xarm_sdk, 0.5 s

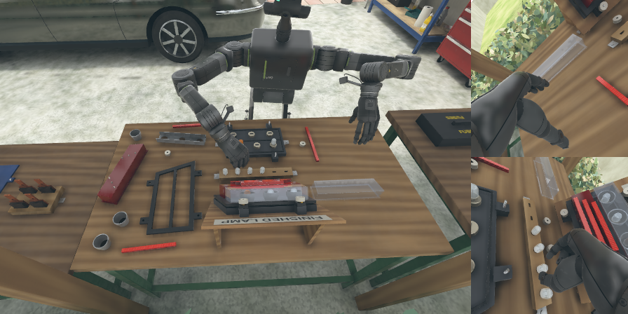R 622 -152 76, -1 0 -100, 44 90 0, 15, tips 15 25 124, 15 68 126, 6 43 74, -10 40 66, -21 39 59. L 464 300 136, 0 0 -100, -100 1 0, 96, tips 15 12 123, 21 -106 124, 4 -106 125, -13 -107 122, -28 -104 102. Base. Camera 1169 -103 783, -63 -7 -77, -10 100 -1
right.set_servo_cartesian([622.1, -152.2, 75.9, -179.8, -0.8, 153.9])
right.set_gripper_position(136)
right.move_thumb(15.0, 25.4, 124.2)
right.move_index(15.4, 68.2, 125.5)
right.move_middle(6.5, 43.3, 74.0)
right.move_ring(-10.3, 40.0, 65.6)
right.move_little(-21.5, 39.2, 59.4)
left.set_servo_cartesian([463.7, 300.0, 135.9, 179.9, -0.1, -90.5])
left.set_gripper_position(850)
left.move_thumb(15.1, 12.0, 123.1)
left.move_index(21.1, -105.7, 124.2)
left.move_middle(4.0, -106.2, 125.3)
left.move_ring(-12.5, -106.9, 121.5)
left.move_little(-28.1, -104.4, 102.2)
base.move(0.0, 0.0, 0.0)

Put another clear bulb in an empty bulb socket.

right.set_servo_cartesian([633.4, -153.0, 70.9, -180.0, 0.2, 157.9])
right.set_gripper_position(141)
right.move_thumb(15.2, 25.9, 124.2)
right.move_index(15.4, 67.3, 125.5)
right.move_middle(6.4, 43.3, 74.0)
right.move_ring(-10.3, 40.1, 65.1)
right.move_little(-21.2, 39.2, 59.4)
left.set_servo_cartesian([463.1, 300.2, 136.3, 179.9, -0.2, -90.5])
